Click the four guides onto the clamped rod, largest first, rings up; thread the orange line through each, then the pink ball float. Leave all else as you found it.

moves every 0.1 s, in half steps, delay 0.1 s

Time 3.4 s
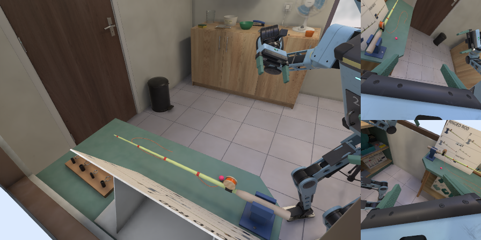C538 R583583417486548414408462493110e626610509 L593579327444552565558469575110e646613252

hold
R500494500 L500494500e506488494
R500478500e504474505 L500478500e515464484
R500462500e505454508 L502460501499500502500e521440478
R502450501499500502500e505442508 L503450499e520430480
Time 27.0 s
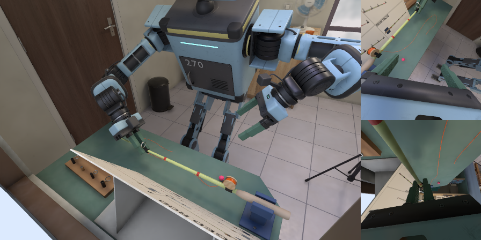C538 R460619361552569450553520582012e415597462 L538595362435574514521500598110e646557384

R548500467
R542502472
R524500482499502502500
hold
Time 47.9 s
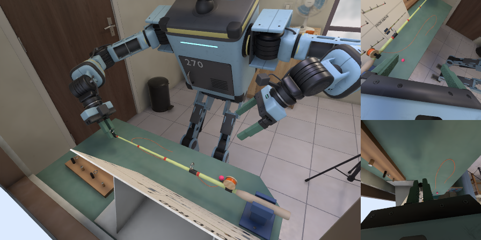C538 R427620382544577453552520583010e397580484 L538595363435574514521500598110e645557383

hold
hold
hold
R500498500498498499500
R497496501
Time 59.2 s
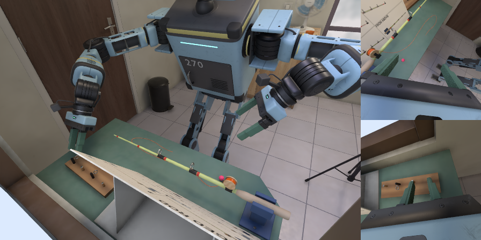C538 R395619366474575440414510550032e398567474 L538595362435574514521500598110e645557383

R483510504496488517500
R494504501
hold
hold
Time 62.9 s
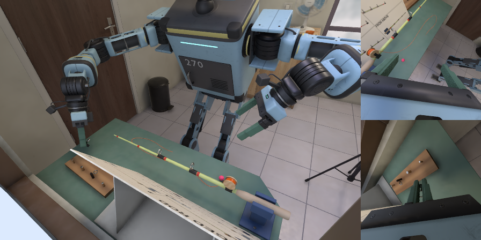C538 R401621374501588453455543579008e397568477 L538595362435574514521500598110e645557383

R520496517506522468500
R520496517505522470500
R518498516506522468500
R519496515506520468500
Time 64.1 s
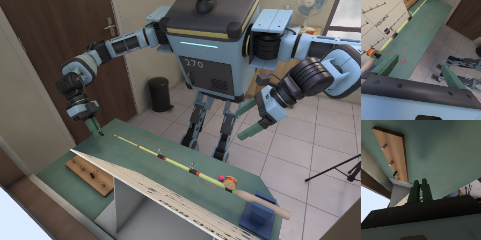C538 R413619385541579454529537588008e395573486 L538595362435574514521500598110e645557383

R520496513506522468500
R522498510505520470500
R532504499505516477500
R536508488503510485500e503504492
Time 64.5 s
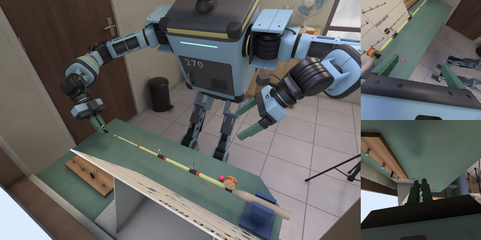C538 R417618387549572450548526584008e395576491 L538595362435574514521500598110e645557383

R526508489
hold
R500502500
R500500500
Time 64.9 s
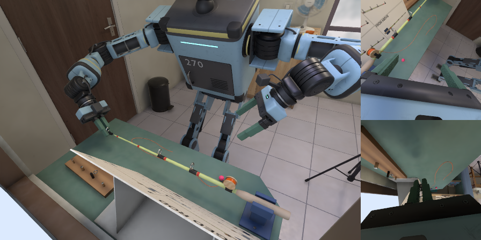C538 R422619385552569449553521582008e395576490 L538595362435574514521500598110e645557383

R501500498
R509500494
R517502489
R523502486
R520500487
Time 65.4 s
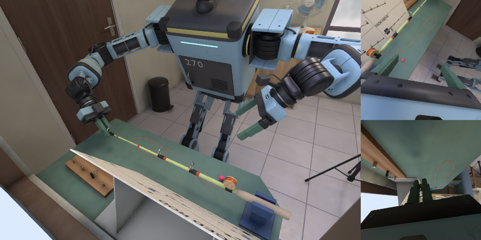C538 R424619384551569449553521582008e395577489 L538595362435574514521500598110e645557383

R517500489
R513500492
R512500493
R512500493
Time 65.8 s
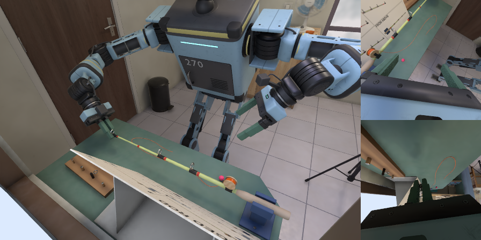C538 R427619382551569449553521582008e396577486 L538595362435574514521500598110e645557383

R513500492
hold
hold
R507502497
R503502499
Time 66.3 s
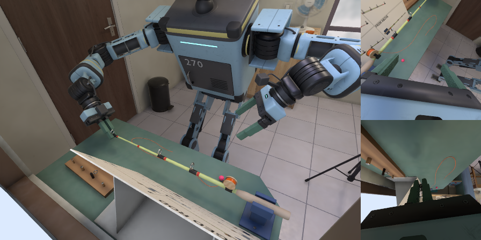C538 R427619382551569449553521582008e396577486 L537595363435574514521500598110e645557383

R503504499
hold
R502504497
R502502497
hold
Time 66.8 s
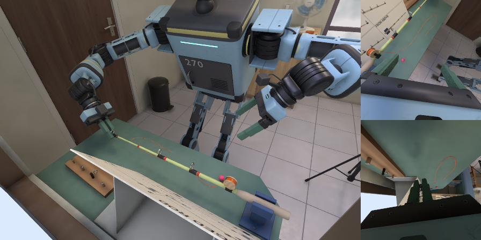C538 R427619382552569449553521582008e396577486 L538595363435574514521500598110e645557383

R502500497
R502498497
R503498499
hold
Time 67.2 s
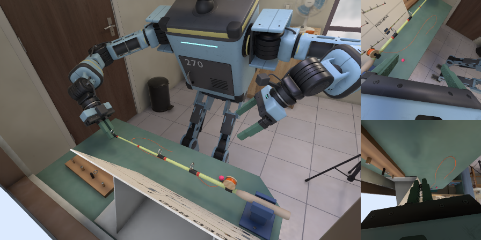C538 R427619382551569449553521582008e396577486 L538595362435574514521500598110e645557383

R504500500
R503502502
R502504501
R500506500
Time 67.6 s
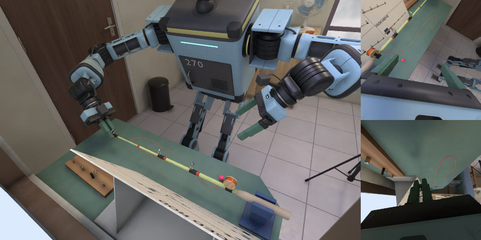C538 R428619382551569449553522582008e396577486 L538595362435574514521500598110e645557383

hold
R501504498
R502504497
R505502496
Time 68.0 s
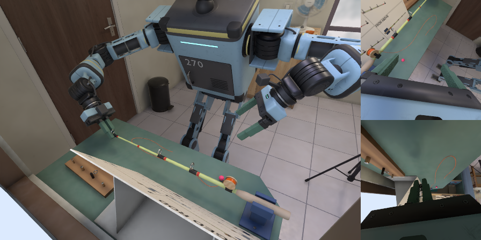C538 R428619382552569449553521582008e396577486 L538595363435574514521500598110e645557383

R508502495
R508502495
hold
hold
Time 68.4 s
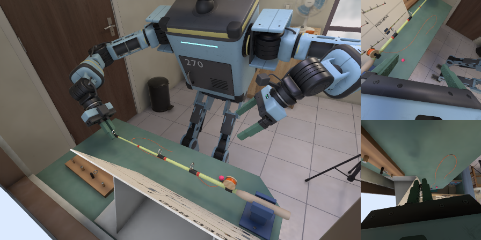C538 R429619381551569449553521582008e396577485 L538595362435574514521500598110e645557383

hold
R520502487
R541502474
R553502465
R556500465
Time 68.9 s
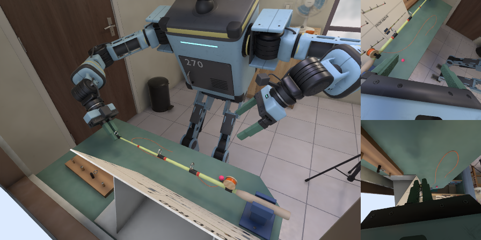C538 R433619378552569449553521582009e397577482 L538595363435574514521500598110e645557383

R556500465
R555500467
R543498473
R531498482
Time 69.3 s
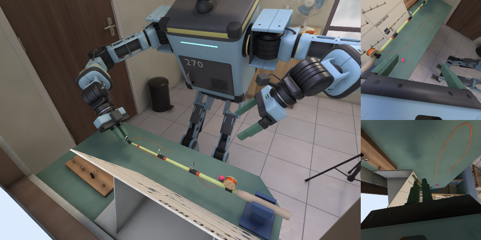C538 R445620371552569449553521582008e400578474 L538595362435574514521500598110e645557383

R523498486
R519500489
R517500489
R523498486
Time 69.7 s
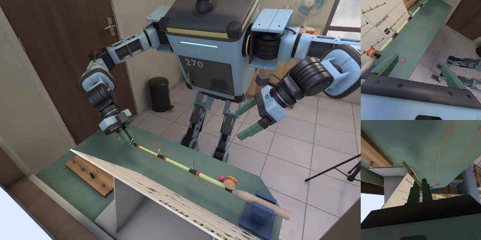C538 R450620368551569449553521582008e402578470 L537595363435574514521500598110e645557383

R523498486
hold
hold
R514500493
R507500497
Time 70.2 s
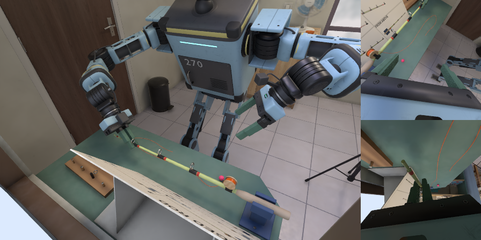C538 R450620368551570449553521582008e402578469 L537595363435574514521500598110e645557383

R500498500
R495498504
hold
hold
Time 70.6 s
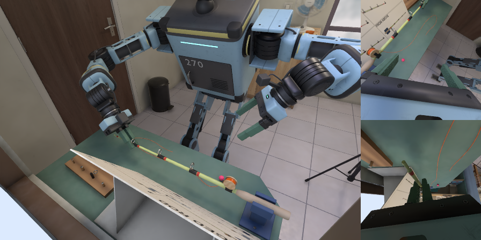C538 R450620368551569449553521582008e402578470 L538595362435574514521500598110e646557383

R495498504500500500500
hold
hold
R498498503500500500524
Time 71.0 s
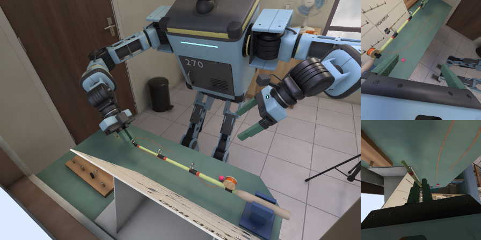C538 R450620368551569449553521582008e402578470 L538595362435574514521500598110e646557383

R500498500
hold
R500496500
R491474506
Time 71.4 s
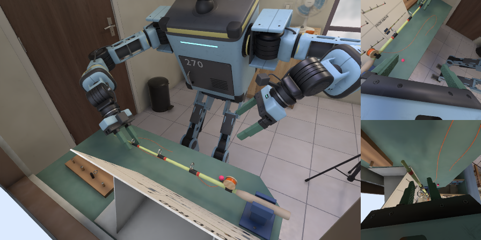C538 R450619368551569449553521582032e402578470 L538595362435574514521500598110e645557383

R481450511499498502500
R475446513498492511500
R479458510496484521500
R482474505496480528500e495462492
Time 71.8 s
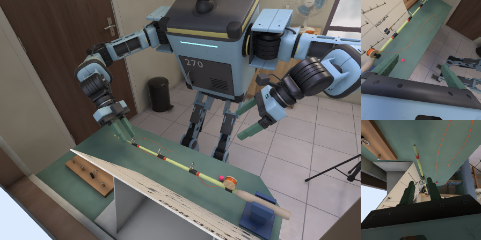C538 R447611370550570450551524583032e400573472 L538595363435574514521500598110e645557383

R487486501495480530500
R490492501495480530500
R489492502495478530500
R487492501495478530500
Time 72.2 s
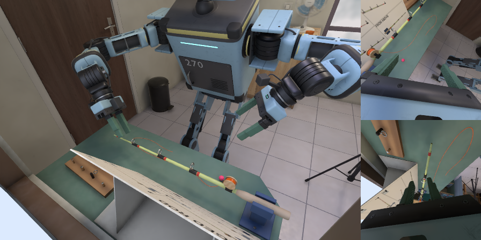C538 R443607371540579454529537588032e400567470 L538595362435574514521500598110e645557383

R488492500495478530500
R488492500495480530500
R487494499495480530500
R485496497495480530500
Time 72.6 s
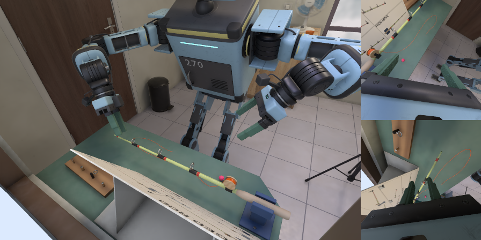C538 R441605371528585456505544589032e400562468 L538595362435574514521500598110e645557383

R484498495495478530500
R484500492495478530500
R483502489495480530500
R482506488495480530500
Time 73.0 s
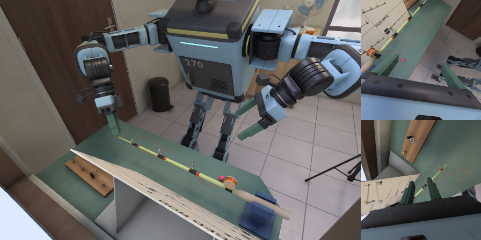C538 R438605370517588456483546587032e401559465 L538595362435574514521500598110e645557383

R480508487493478529500
R478510486493478529500
R478512483495480530500
R477512480495480530500
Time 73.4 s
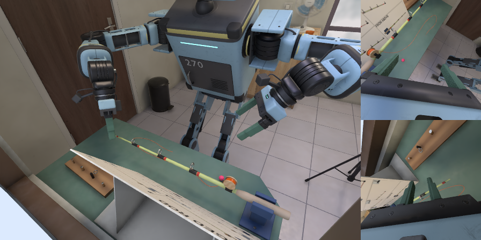C538 R433607366503589454457543580032e402557463 L538595362435574514521500598110e645557383

R475516479495480530500
R475518476494478532500
R475522476493478529500e508496488
R471522474493480529500
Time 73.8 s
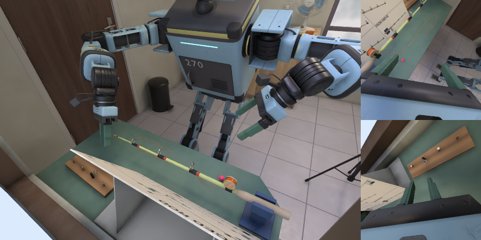C538 R428610362491586450439535571032e404557460 L538595362435574514521500598110e645557383

R472522473495480530500
R475526472495478530500
R472524473492478531500
R472524473492480531500
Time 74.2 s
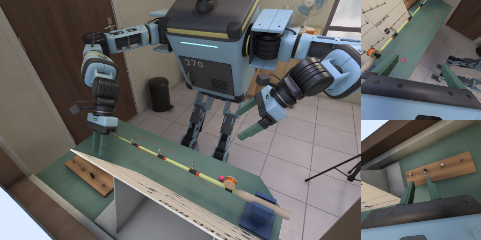C538 R422615356481581445422522559032e406558458 L538595362435574514521500598110e645557383

R474524471495480530500
R475522472496480528500
R479518477494482524500
R487512487496490514500
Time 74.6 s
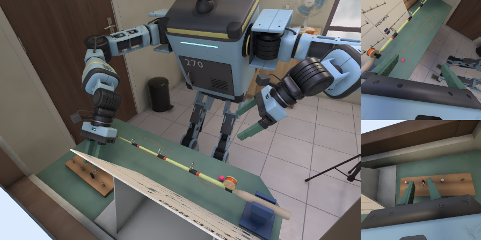C538 R416620350472573437410503544032e408561455 L538595362435574514521500598110e645557383

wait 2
R500500500500500500500
R500500500
R500502500
R500516496
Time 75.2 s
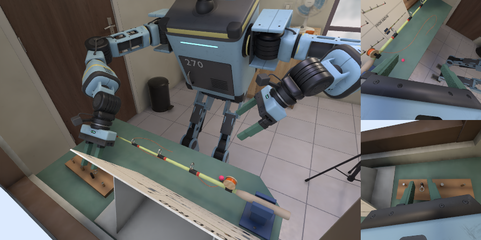C538 R415621349471571435409500541032e409562454 L538595362435574514521500598110e645557383

R498532492
R498536492
R497530491
R497522491e509508489
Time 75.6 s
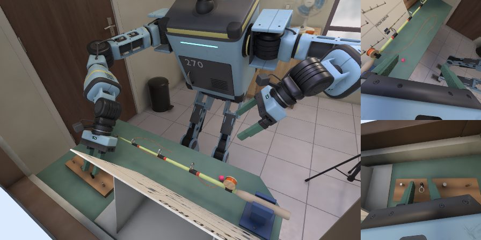C538 R414627347471571436409500541032e410565453 L538595362435574514521500598110e645557383

R497514491
R497506493
hold
hold
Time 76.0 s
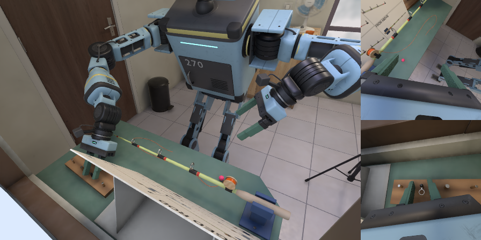C538 R414630345471571436409500541032e412567451 L538595362435574514521500598110e645557383

R500500500500500500468
hold
hold
hold
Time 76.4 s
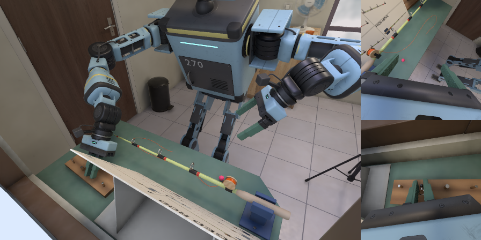C538 R414630345471571436409500541008e412567451 L538595362435574514521500598110e645557383

hold
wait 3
R500476500 L492528487500496496460
R501454503 L482558472498494492460
R498454518502506489500 L474582459498492489460
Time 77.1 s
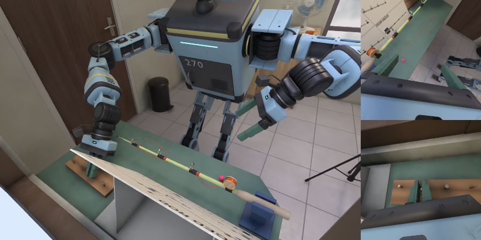C538 R414630345471571436409500541007e411566451 L538595362435574514521500598110e645558382

R497468534504514479500 L470592454499488487460
R495478544506520473500 L468598453497488486460
R496486550507522471500e475484534 L470596454497488486465
R497490553506522468500e474486540 L476582460497490486500
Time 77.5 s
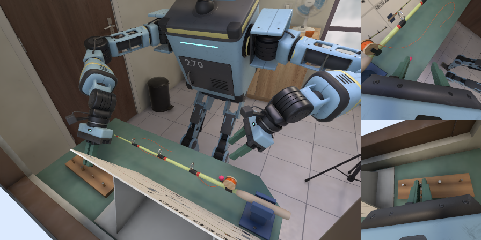C538 R413620352475575439414511549007e407561457 L531616352442581508513499599049e636565373

R497490553506522468500 L482560469497492491500
R497492553506522468500 L492534483
R497492553506522468500
R498490551506522468500 L500500500
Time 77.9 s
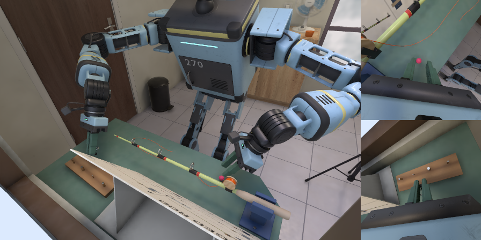C538 R413618363484583446428527563007e401559465 L527630346447585504508500600028e628571369

R498490547506522468500
R499492542506522468500
R500494540506520468500
R501494539506520468500
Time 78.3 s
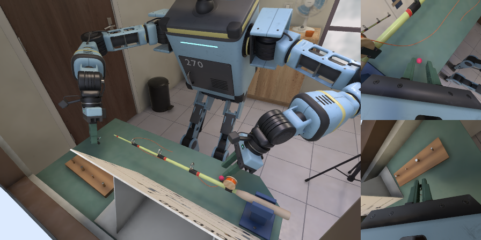C538 R412616373496587451447539575007e397560474 L527630346447585504507500600028e628571369

R502496534506522468500
R502496530506522468500 L500500500501500498500
R503498528508522469500
R504498524506522468500e494500520
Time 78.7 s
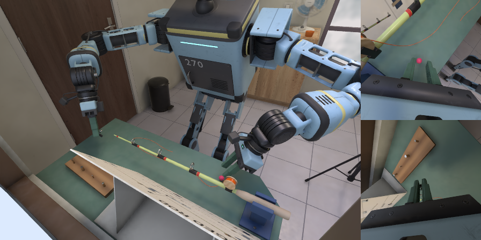C538 R413615380508589454467546583007e395561481 L527630346447585504507500600028e628571368

R506500520506522468500
R506500516506522468500
R506502513506522468500
R505504510506522468500
